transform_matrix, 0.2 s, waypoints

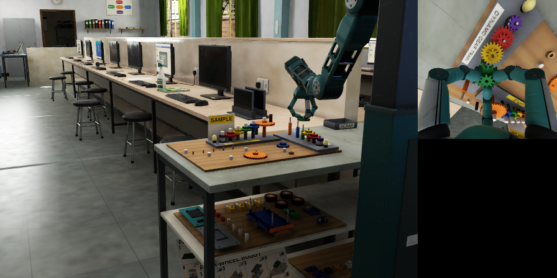R 533 -120 887, 0 1 -100, -15 99 1, 24, tips 0 -21 136, 17 10 135, -18 10 136. Base. Camera -960 968 1241, 89 -38 -24, -40 -92 0
matrix: -0.988 -0.153 0.003 0.533 -0.153 0.988 0.008 -0.120 -0.004 0.007 -1.000 0.887; gripper: 0.024; thumb: 0.000 -0.021 0.136; index: 0.017 0.010 0.135; middle: -0.018 0.010 0.136
base: 0.000 0.000 0.000

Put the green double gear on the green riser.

matrix: -0.996 -0.092 0.001 0.540 -0.092 0.996 -0.004 -0.127 -0.001 -0.004 -1.000 0.875; gripper: 0.010; thumb: 0.000 -0.018 0.134; index: 0.011 0.007 0.132; middle: -0.011 0.006 0.132
